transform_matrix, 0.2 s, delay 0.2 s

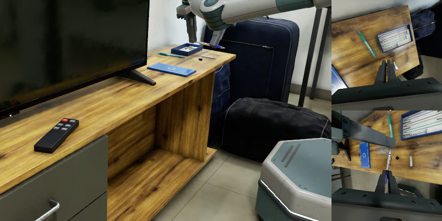R 596 -60 82, 10 54 -84, -15 -82 -55, 9. L 700 -72 84, -4 -28 -96, -17 -94 29, 6. Base. Camera -54 1576 453, 43 -82 -37, -87 -48 6
right matrix: 0.984 -0.150 0.099 0.596 -0.180 -0.824 0.537 -0.060 0.001 -0.546 -0.838 0.082; gripper: 0.009
left matrix: 0.984 -0.173 -0.044 0.700 -0.178 -0.942 -0.284 -0.072 0.008 0.288 -0.958 0.084; gripper: 0.006
base: 0.000 0.000 0.000

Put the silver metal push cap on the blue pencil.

right matrix: 0.984 -0.150 0.099 0.596 -0.180 -0.825 0.536 -0.060 0.001 -0.545 -0.838 0.082; gripper: 0.000
left matrix: 0.983 -0.178 -0.047 0.698 -0.184 -0.941 -0.283 -0.071 0.006 0.287 -0.958 0.083; gripper: 0.000
